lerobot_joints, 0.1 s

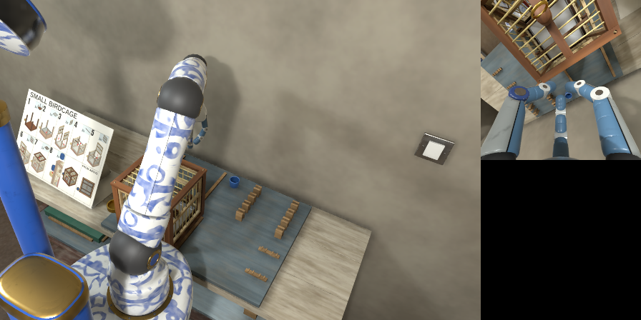R joints 4 28 29 87 -13 72 3, 514 137 310, -7 -2 -100, 91 41 -7, 17, tips 0 -17 146, 14 8 146, -14 8 146. Torso joints 586. Base. Camera -366 -392 1107, 71 29 -64, 44 -89 9
{"j1.pos": 4.1, "j2.pos": 28.2, "j3.pos": 29.2, "j4.pos": 87.2, "j5.pos": -13.4, "j6.pos": 72.2, "j7.pos": 2.9, "grip.pos": 12, "thumb_x.pos": 0.0, "thumb_y.pos": -17.3, "thumb_z.pos": 146.2, "index_x.pos": 13.7, "index_y.pos": 8.1, "index_z.pos": 145.6, "middle_x.pos": -13.7, "middle_y.pos": 7.8, "middle_z.pos": 145.8, "t1.pos": 585.5, "forward.pos": 0.0, "left.pos": 0.0, "turn_left.pos": 0.0}

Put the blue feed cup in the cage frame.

{"j1.pos": 3.8, "j2.pos": 35.1, "j3.pos": 29.1, "j4.pos": 81.0, "j5.pos": -18.0, "j6.pos": 73.2, "j7.pos": -6.8, "grip.pos": 14, "thumb_x.pos": 0.0, "thumb_y.pos": -18.3, "thumb_z.pos": 146.6, "index_x.pos": 15.3, "index_y.pos": 9.2, "index_z.pos": 146.2, "middle_x.pos": -15.2, "middle_y.pos": 8.8, "middle_z.pos": 146.4, "t1.pos": 585.5, "forward.pos": 0.0, "left.pos": 0.0, "turn_left.pos": 0.0}
